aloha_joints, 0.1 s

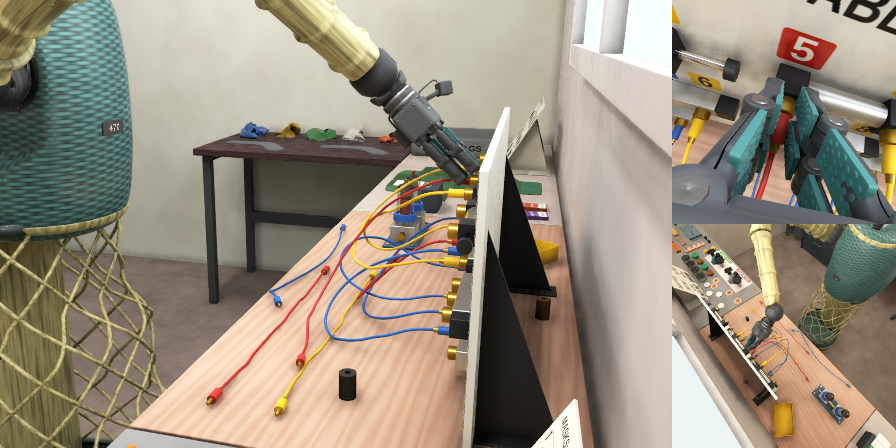R joints 120 14 51 99 62 48 -84, 882 77 297, 71 8 -70, 11 -99 -1, 13. Torso joints 711. Camera 1089 -1113 527, -34 90 -27, 94 35 0
[2.092, 0.238, 0.899, 1.729, 1.085, 0.845, -1.461, 0.12, 0.711]

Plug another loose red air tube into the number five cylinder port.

[2.091, 0.239, 0.898, 1.728, 1.085, 0.844, -1.462, 0.23, 0.711]
